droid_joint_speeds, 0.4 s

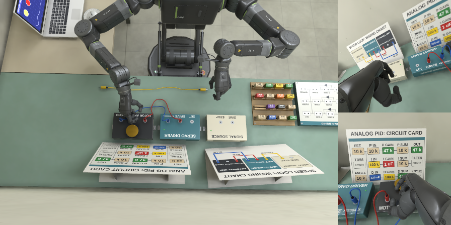R joints 77 60 -63 104 57 -53 80, 614 -237 921, 26 55 -80, 93 -36 5, 15, tips 17 26 107, 17 68 108, 6 43 74, -10 40 66, -21 39 60. L joints 105 39 -79 119 60 -94 93, 509 107 985, 12 -14 -98, -96 -25 -8, 14, tips 17 -26 107, 17 -68 108, 6 -43 74, -10 -40 66, -22 -39 60. Torso joints 195. Base. Camera 899 -122 2066, -26 2 -97, -1 100 3

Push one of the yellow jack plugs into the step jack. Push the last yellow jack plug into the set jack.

[0.29, 0.11, -0.08, 0.15, 0.04, -0.56, -0.41, 0.85, 0.000, 0.000, 0.000, 0.000, 0.000, 0.000, 0.000, 0.000, 0.000, 0.000, 0.000, 0.000, 0.000, 0.000, 0.000, 0.20, -0.33, -0.33, 0.06, 0.06, -0.35, -0.03, 0.85, 0.000, 0.000, 0.000, 0.000, 0.000, 0.000, 0.000, 0.000, 0.000, 0.000, 0.000, 0.000, 0.000, 0.000, 0.000, 0.001, 0.000, 0.000, 0.000]
